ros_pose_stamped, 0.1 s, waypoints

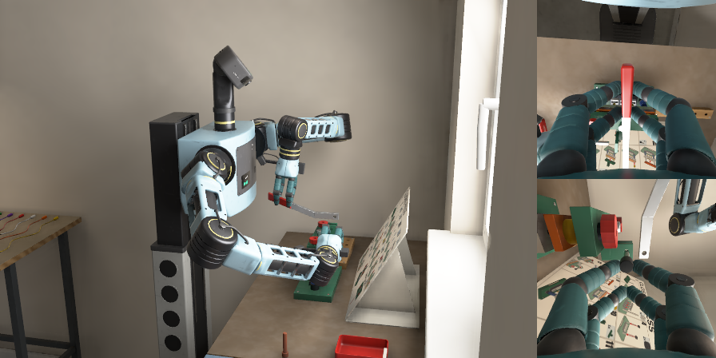R 390 -76 967, -1 100 0, 0 0 100, 10, tips 18 -13 131, 19 13 131, -19 6 130, -19 -5 130. L 226 2 1041, -13 0 -99, -6 100 1, 6, tips 18 11 130, 19 -11 130, -19 -11 130, -19 11 131. Base. Camera 633 -1688 1581, -25 93 -26, 97 25 -2
right_pose: {position: {x: 0.3901, y: -0.0763, z: 0.9668}, orientation: {x: 0.005, y: -0.707, z: -0.708, w: 0.003}}
right_gripper: {position: 0.0102}
right_thumb: {thumb_x: 0.0185, thumb_y: -0.0130, thumb_z: 0.1309}
right_index: {index_x: 0.0186, index_y: 0.0134, index_z: 0.1305}
right_middle: {middle_x: -0.0186, middle_y: 0.0058, middle_z: 0.1300}
right_ring: {ring_x: -0.0186, ring_y: -0.0052, ring_z: 0.1300}
left_pose: {position: {x: 0.2265, y: 0.0020, z: 1.0406}, orientation: {x: 0.028, y: -0.997, z: -0.002, w: 0.067}}
left_gripper: {position: 0.0056}
left_thumb: {thumb_x: 0.0185, thumb_y: 0.0113, thumb_z: 0.1297}
left_index: {index_x: 0.0186, index_y: -0.0106, index_z: 0.1304}
left_middle: {middle_x: -0.0186, middle_y: -0.0106, middle_z: 0.1304}
left_ring: {ring_x: -0.0186, ring_y: 0.0110, ring_z: 0.1310}
base: {forward: 0.0000, left: 0.0000, turn_left: 0.000}

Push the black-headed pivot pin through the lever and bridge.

right_pose: {position: {x: 0.3902, y: -0.0763, z: 0.9660}, orientation: {x: 0.005, y: -0.707, z: -0.707, w: 0.003}}
right_gripper: {position: 0.0000}
right_thumb: {thumb_x: 0.0183, thumb_y: -0.0036, thumb_z: 0.1276}
right_index: {index_x: 0.0186, index_y: -0.0026, index_z: 0.1236}
right_middle: {middle_x: -0.0186, middle_y: -0.0076, middle_z: 0.1236}
right_ring: {ring_x: -0.0186, ring_y: 0.0075, ring_z: 0.1237}
left_pose: {position: {x: 0.2143, y: -0.0018, z: 1.0370}, orientation: {x: 0.011, y: -0.997, z: -0.003, w: 0.070}}
left_gripper: {position: 0.0000}
left_thumb: {thumb_x: 0.0185, thumb_y: -0.0038, thumb_z: 0.1226}
left_index: {index_x: 0.0186, index_y: 0.0182, index_z: 0.1134}
left_middle: {middle_x: -0.0186, middle_y: 0.0194, middle_z: 0.1105}
left_ring: {ring_x: -0.0186, ring_y: -0.0199, ring_z: 0.1111}
base: {forward: 0.0007, left: 0.0000, turn_left: -0.001}
